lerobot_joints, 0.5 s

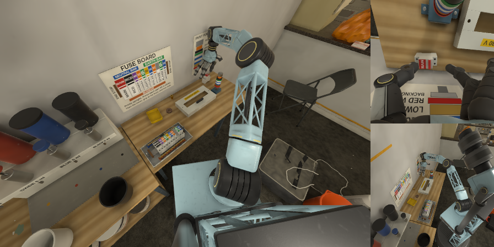R joints 26 61 40 53 -33 77 -119, 929 -136 118, -2 4 -100, -57 82 4, 66, tips 0 -46 175, 30 125 157, 0 44 178, -30 124 157. Torso joints 467. Camera 10 193 756, 55 -8 -83, -15 -99 0
{"j1.pos": 25.6, "j2.pos": 60.7, "j3.pos": 39.7, "j4.pos": 53.0, "j5.pos": -32.8, "j6.pos": 77.1, "j7.pos": -119.5, "grip.pos": 43, "thumb_x.pos": 0.0, "thumb_y.pos": -45.8, "thumb_z.pos": 175.5, "index_x.pos": 30.3, "index_y.pos": 124.8, "index_z.pos": 156.6, "middle_x.pos": 0.0, "middle_y.pos": 43.7, "middle_z.pos": 177.7, "ring_x.pos": -30.3, "ring_y.pos": 124.4, "ring_z.pos": 156.7, "t1.pos": 467.2}

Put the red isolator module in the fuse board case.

{"j1.pos": 23.5, "j2.pos": 62.9, "j3.pos": 36.4, "j4.pos": 48.8, "j5.pos": -31.4, "j6.pos": 77.0, "j7.pos": -123.6, "grip.pos": 44, "thumb_x.pos": 0.0, "thumb_y.pos": -45.7, "thumb_z.pos": 175.1, "index_x.pos": 30.3, "index_y.pos": 124.9, "index_z.pos": 156.5, "middle_x.pos": 0.0, "middle_y.pos": 44.3, "middle_z.pos": 177.8, "ring_x.pos": -30.3, "ring_y.pos": 123.7, "ring_z.pos": 157.3, "t1.pos": 468.8}
